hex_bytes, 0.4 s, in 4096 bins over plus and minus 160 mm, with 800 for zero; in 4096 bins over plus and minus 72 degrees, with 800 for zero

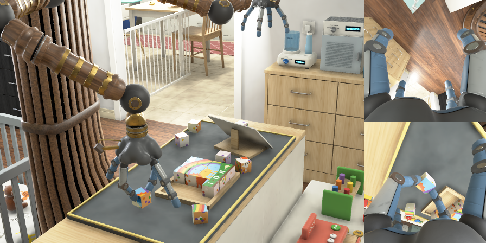R -145 722 1273, -1 100 0, 65 1 76, 36, tips 0 -28 179, 134 0 166, 0 28 179, -135 0 166. L 384 511 2455, 0 100 0, -39 0 -92, 195, tips 0 110 179, 110 0 179, 0 -110 179, -110 0 179. Base. Camera 801, -1 37 93, 100 4 0

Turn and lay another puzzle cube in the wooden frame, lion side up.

78B934667850814ABDE428008008007F28008098008008008008008007FE7FB802800800800000800800800800800800800800800800800800800800800
